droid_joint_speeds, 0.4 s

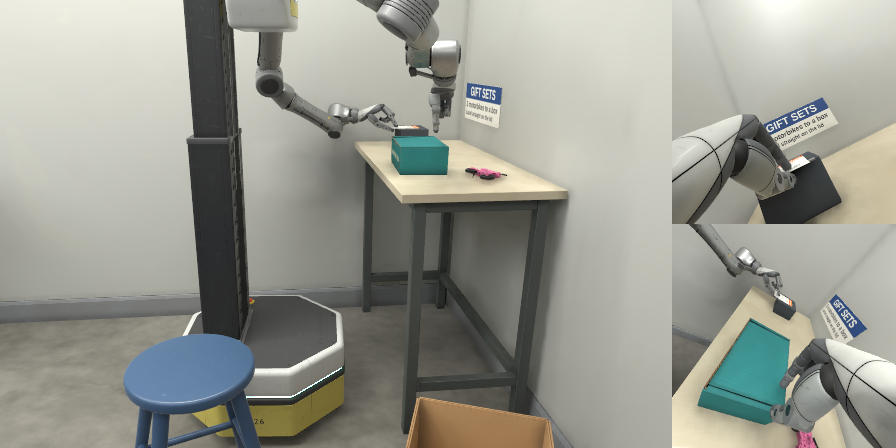R joints 52 40 -80 106 56 -40 4, 540 -6 927, 0 0 -100, 23 97 0, 14, tips 15 29 134, 17 73 136, 7 47 80, -11 43 71. L joints -14 26 8 67 -19 41 52, 478 530 859, 76 -19 -62, -64 -5 -77, 0, tips 17 -39 135, 17 -60 136, 7 -47 80, -11 -44 71. Torso joints 897. Base. Camera 214 -1589 1129, 2 95 -30, 100 -2 0

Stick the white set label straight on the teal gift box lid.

[0.00, 0.00, 0.00, 0.00, 0.00, 0.00, 0.00, 0.86, 0.000, 0.000, 0.000, 0.000, 0.000, 0.000, 0.000, 0.000, 0.000, 0.000, 0.000, 0.000, -0.02, 0.02, 0.00, 0.06, -0.01, -0.05, 0.04, 1.00, -0.002, -0.002, -0.001, 0.000, -0.001, 0.000, 0.000, 0.000, -0.011, 0.000, 0.000, -0.009, 0.000, 0.000, 0.000, 0.000]
